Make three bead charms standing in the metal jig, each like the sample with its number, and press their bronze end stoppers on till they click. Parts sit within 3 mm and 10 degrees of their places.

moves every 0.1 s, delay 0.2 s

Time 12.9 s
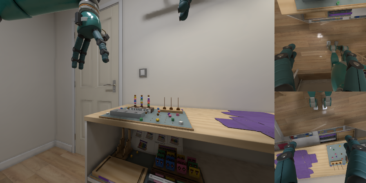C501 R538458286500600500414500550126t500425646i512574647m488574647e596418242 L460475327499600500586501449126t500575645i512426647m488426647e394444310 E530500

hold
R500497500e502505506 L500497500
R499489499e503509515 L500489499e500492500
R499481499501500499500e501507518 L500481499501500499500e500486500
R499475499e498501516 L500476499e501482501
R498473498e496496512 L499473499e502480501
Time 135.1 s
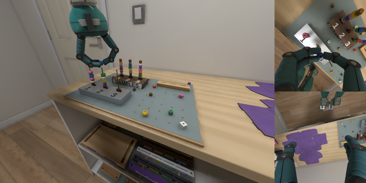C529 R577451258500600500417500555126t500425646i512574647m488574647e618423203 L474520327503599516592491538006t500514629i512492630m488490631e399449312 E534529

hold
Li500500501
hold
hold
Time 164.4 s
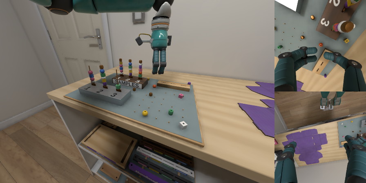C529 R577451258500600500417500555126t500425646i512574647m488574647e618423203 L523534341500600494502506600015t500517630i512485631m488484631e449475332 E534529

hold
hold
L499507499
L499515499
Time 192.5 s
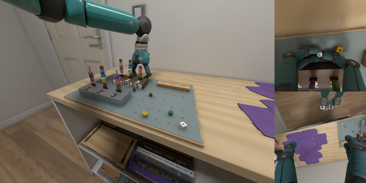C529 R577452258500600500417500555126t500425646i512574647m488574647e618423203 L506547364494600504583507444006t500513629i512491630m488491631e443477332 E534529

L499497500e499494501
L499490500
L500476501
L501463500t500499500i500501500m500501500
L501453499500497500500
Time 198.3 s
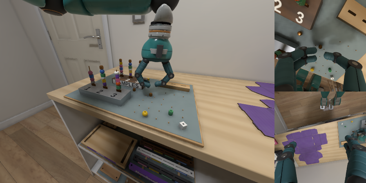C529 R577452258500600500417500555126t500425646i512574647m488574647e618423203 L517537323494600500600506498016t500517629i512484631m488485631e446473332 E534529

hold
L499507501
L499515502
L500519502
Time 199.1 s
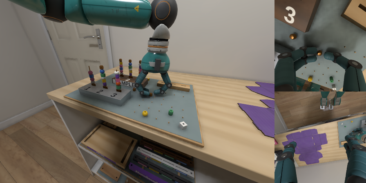C529 R577452258500600500417500555126t500425646i512574647m488574647e618423203 L516546324494600500600506498016t500517629i512484631m488485631e446478332 E534529

hold
Lt500500501
Lt500496501i500504500m500504500
Lt500495501i500505500m500505500
Li500505500m500505500
L499501500t500497501i500505500m500505500
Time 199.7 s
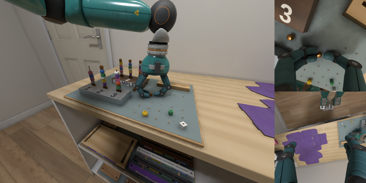C529 R577452258500600500417500555126t500425646i512574647m488574647e618423203 L517547324495600500600505498012t500515629i512486631m488486631e446478332 E534529

Lt500497501i500505500m500505500
Lt500502500i500505500m500501500
Lt500501500i500501500m500501500
Lt500500499i500500499m500501499
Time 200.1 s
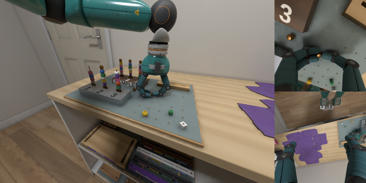C529 R577452258500600500417500555126t500425646i512574647m488574647e618423203 L517547324495600500600505498004t500512630i512492631m488491631e447478332 E534529

hold
Lt500498500m500502499
hold
hold
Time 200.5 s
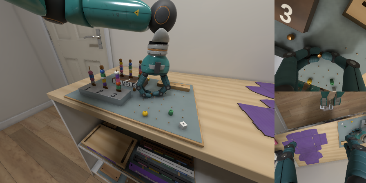C529 R577452258500600500417500555126t500425646i512574647m488574647e618423203 L517547324495600500600505498004t500513629i512492630m488491631e447478332 E534529

L499497500
L499491500
L500479500500499500500
L497468500500497500500
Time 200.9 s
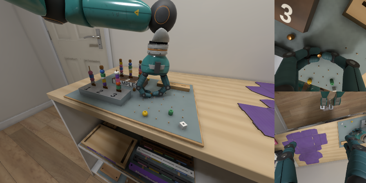C529 R577452258500600500417500555126t500425646i512574647m488574647e618423203 L516546324495600500600505498004t500512629i512492630m488491631e446477332 E534529

L488461499500493500500
L477458497499490500500
L466463496499489500500
L459469496500489500500
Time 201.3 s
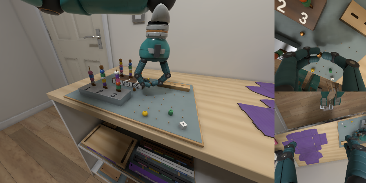C529 R577451258500600500417500555126t500425646i512574647m488574647e618423203 L513531323495600500600505506004t500512629i512492630m488491631e440469332 E534529

L456474495500489501500
L458477495499490501500
L467485496499492501500
L479493498500495501500
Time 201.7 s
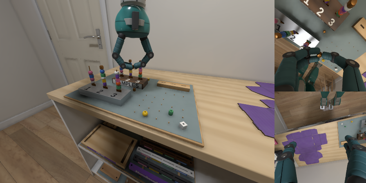C529 R577451258500600500417500555126t500425646i512574647m488574647e618423203 L495518321495600499597505522004t500512629i512492630m488491631e421459327 E534529

L490498499
L497499500499499500500
hold
hold
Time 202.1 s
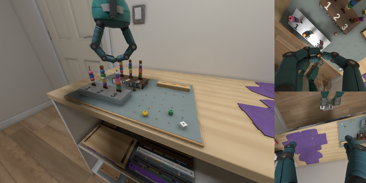C529 R577452258500600500417500555126t500425646i512574647m488574647e618423203 L487515320495600499596505529004t500512629i512492630m488491631e415456324 E534529

L502505501e502499501
L504510502501500499500
L503512502
L500511501
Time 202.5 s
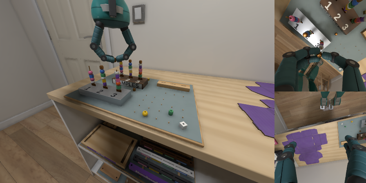C529 R577451258500600500417500555126t500425646i512574647m488574647e618423203 L487516320495600498596505529004t500512629i512492630m488491631e416456324 E534529

L500507500
L500503500
L500501500
hold
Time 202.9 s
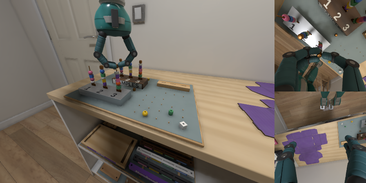C529 R577451258500600500417500555126t500425646i512574647m488574647e618423203 L488520320496600499596504529004t500512629i512492630m488491631e416457325 E534529

hold
L500501500
hold
L500502500
L500503501
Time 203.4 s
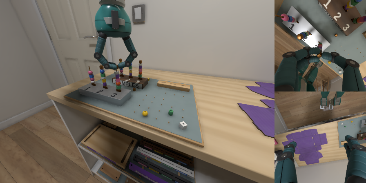C529 R577451258500600500417500555126t500425646i512574647m488574647e618423203 L488520320496600499596504529004t500512629i512492630m488491631e416457325 E534529

L500503500
L500503500
hold
hold
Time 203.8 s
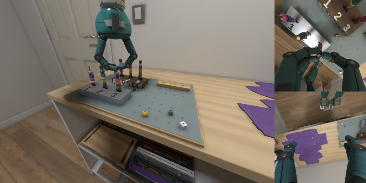C529 R577451258500600500417500555126t500425646i512574647m488574647e618423203 L488522320496600499596504529004t500512629i512492630m488491631e416458325 E534529

hold
Lm500501500
Lt500500499m500501500
Lt500502500i500498500m500498500
Lt500503500i500497500m500497500
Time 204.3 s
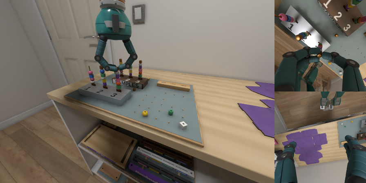C529 R577451258500600500417500555126t500425646i512574647m488574647e618423203 L488522321496600499596504529004t500512629i512492630m488491631e416458325 E534529

Lt500504500i500495500m500495500
Li500495500
Lt500502500i500496500m500496500
Li500497500
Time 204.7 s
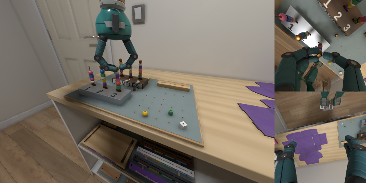C529 R577451258500600500417500555126t500425646i512574647m488574647e618423203 L488522321496600499596504529011t500515629i512488630m488488631e416458325 E534529

hold
hold
L500498500
L500493500
L498490499
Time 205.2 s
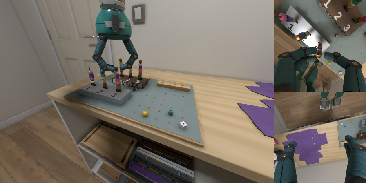C529 R577451258500600500417500555126t500425646i512574647m488574647e618423203 L488522321496600499596504529015t500517629i512485630m488485631e416458325 E534529

L496491498
L493494498
L490497497
L490500497
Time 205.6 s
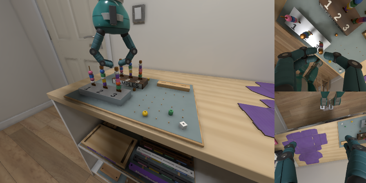C529 R577451258500600500417500555126t500425646i512574647m488574647e618423203 L486518320496600499596504529015t500517629i512485630m488485631e414456323 E534529

L495502499
L499504500
L500506500
L500508500
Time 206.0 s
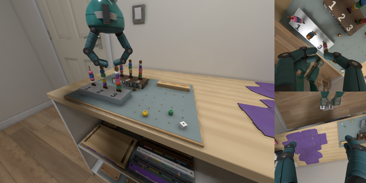C529 R577451258500600500417500555126t500425646i512574647m488574647e618423203 L484519319496600499596504529015t500517629i512485630m488485631e412455322 E534529

L499511500
L499512500t500502503
L498511500t500504506
L498509500t500505507
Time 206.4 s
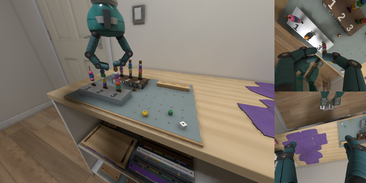C529 R577452258500600500417500555126t500425646i512574647m488574647e618423203 L484521319497600499596503529011t500513624i512485630m488485631e412456322 E534529

L497509499t500507509
L497506499t500508510
L497501499t500509511
L497499499
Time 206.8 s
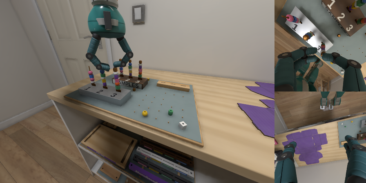C529 R577452258500600500417500555126t500425646i512574647m488574647e618423203 L484520320497600500596503529012t500513625i512485630m488485631e412456322 E534529

L498499500t500509509
L499499500t500508508
L500499500
L503499500t500506504
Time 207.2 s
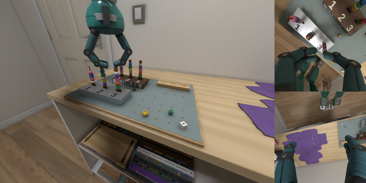C529 R577451258500600500417500555126t500425646i512574647m488574647e618423203 L483518319496600499596504529016t500518632i512485630m488485631e411455322 E534529

L508499502
L509500502t500503501
L506500501t500501500
Lt500495496
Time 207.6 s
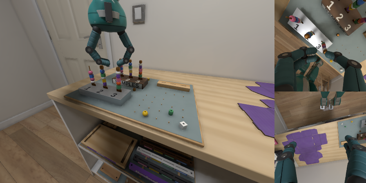C529 R577451258500600500417500555126t500425646i512574647m488574647e618423203 L486517320496600499596504529021t500522635i512485630m488485631e414456323 E534529

Lt500494495
hold
hold
hold
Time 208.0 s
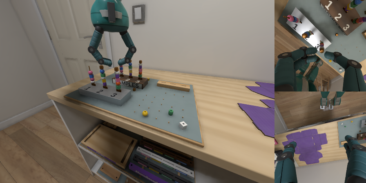C529 R577451258500600500417500555126t500425646i512574647m488574647e618423203 L486517320496600499596504529016t500517631i512485630m488485631e414456324 E534529

Lt500500499
hold
hold
hold
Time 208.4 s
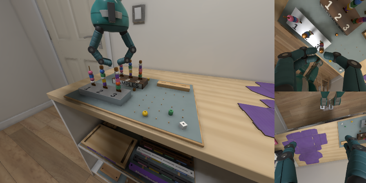C529 R577451258500600500417500555126t500425646i512574647m488574647e618423203 L486517320496600499596504529015t500517629i512485630m488485631e414456324 E534529

hold
L502502502
L504504503
L503508502
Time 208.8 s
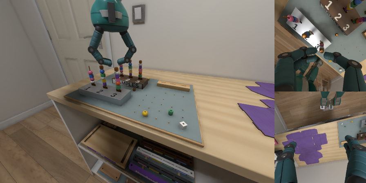C529 R577451258500600500417500555126t500425646i512574647m488574647e618423203 L487518320496600499596504529015t500517629i512485630m488485631e415456324 E534529

L501511501
L500510501
L500506500
hold
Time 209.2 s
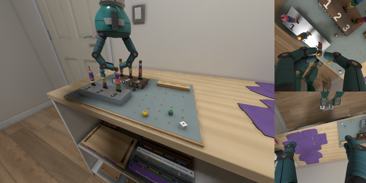C529 R577451258500600500417500555126t500425646i512574647m488574647e618423203 L487521321496600499596504529015t500517629i512485630m488485631e416458324 E534529

hold
Lt500496500i500504500m500505499
Lt500495500i500505500
Lm500505500
Lt500496500i500505500m500505500
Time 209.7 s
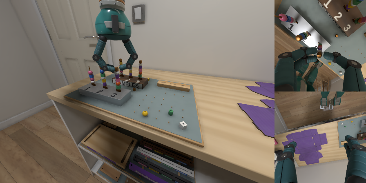C529 R577451258500600500417500555126t500425646i512574647m488574647e618423203 L488522321496600499596504529010t500514629i512487630m488488630e416459325 E534529

Lt500497500i500505500m500505500
Lt500502500i500505500m500499500
Li500505500m500499500
Lt500499499i500500499m500502499
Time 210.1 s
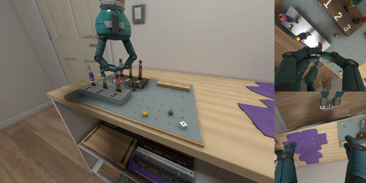C529 R577451258500600500417500555126t500425646i512574647m488574647e618423203 L488522321496600499596504529004t500512630i512492631m488491631e416459325 E534529

hold
hold
L500498500
L500497500i500501500
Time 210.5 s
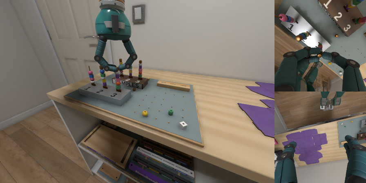C529 R577451258500600500417500555126t500425646i512574647m488574647e618423203 L488522321496600499596504529004t500512629i512492630m488491631e416459325 E534529

L500497500
hold
hold
hold
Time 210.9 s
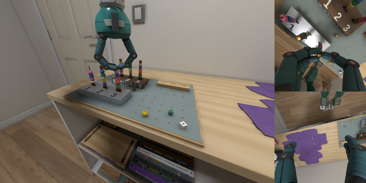C529 R577451258500600500417500555126t500425646i512574647m488574647e618423203 L488521321496600499596504529004t500512629i512493630m488491631e416458324 E534529

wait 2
L500502500
L500503500
L500503500
L500502500
Lt500499500m500501500
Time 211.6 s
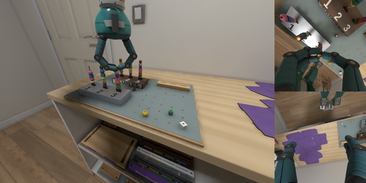C529 R577451258500600500417500555126t500425646i512574647m488574647e618423203 L488522321496600499596504529004t500512629i512493630m488491631e416459325 E534529

Lt500501500i500499500m500499500
Lt500503500i500497500m500497500
Lt500504500i500496500m500496500
Lt500505500i500495500m500495500
Lt500502500i500494500m500495500
Lm500497500
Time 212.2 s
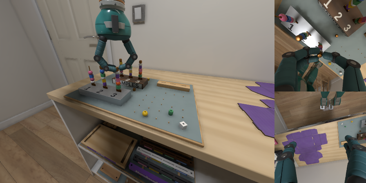C529 R577451258500600500417500555126t500425646i512574647m488574647e618423203 L487522321496600499596504529010t500515630i512490630m488488631e416459325 E534529

hold
hold
hold
hold
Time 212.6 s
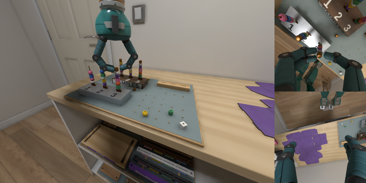C529 R577451258500600500417500555126t500425646i512574647m488574647e618423203 L488522321496600499596504529015t500517629i512485630m488485631e416459325 E534529

L500487500500501500500
L501474502500502500500
L506468507500504500500e506487501
L511468514500507500500e513490504
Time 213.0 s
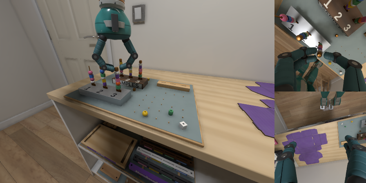C529 R577451258500600500417500555126t500425646i512574647m488574647e618423203 L488518321496600499596504528015t500517629i512485630m488485631e416457324 E534529

L519476525500508500500e520497508
L525487534500508500500
L530495540500508501500
L532499543500509500500
